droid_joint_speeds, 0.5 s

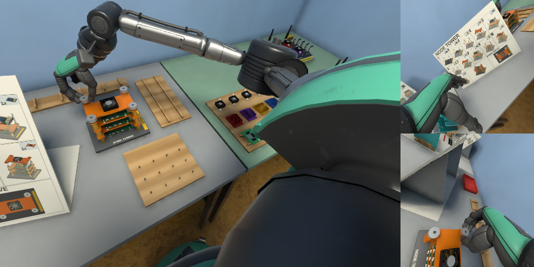R joints 72 48 -63 93 78 -61 -8, 580 -146 120, 1 0 -100, 68 73 1, 14, tips 15 34 124, 24 64 125, 6 62 124, -9 40 60, -21 40 54. L joints 59 116 -50 126 116 -48 -17, 383 371 214, 0 0 -100, -88 48 0, 96, tips 15 12 123, 21 -106 124, 4 -106 125, -13 -107 122, -28 -104 102. Torso joints 238. Base. Head -46 46. Camera 111 -58 483, 38 -50 -78, -71 -70 9

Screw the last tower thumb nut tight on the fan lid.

[-0.05, -0.08, -0.03, 0.30, -0.97, -0.40, 1.62, 0.99, 0.002, 0.001, 0.000, 0.000, 0.000, 0.000, 0.000, -0.002, -0.001, 0.000, 0.001, -0.002, 0.000, 0.002, -0.005, 0.00, 0.00, 0.00, 0.00, 0.00, 0.00, 0.00, 0.00, 0.000, 0.000, 0.000, 0.000, 0.000, 0.000, 0.000, 0.000, 0.000, 0.000, 0.000, 0.000, 0.000, 0.000, 0.000, 0.000, 0.000, 0.000, 0.000, 0.00, 0.00]
